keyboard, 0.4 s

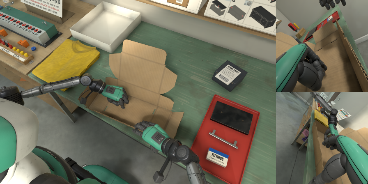R -13 728 253, -24 94 24, -67 -34 66, 96, tips 15 -13 123, 21 106 124, 4 107 125, -13 107 122, -28 104 103. L -119 805 455, 33 94 -11, -90 35 27, 0, tips 21 -44 80, 18 -46 124, 6 -44 74, -10 -40 66, -23 -38 59. Base. Camera 838, -5 83 56, 100 6 0

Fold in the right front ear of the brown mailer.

R> d5 f1 s5 q3 L> d1 s2
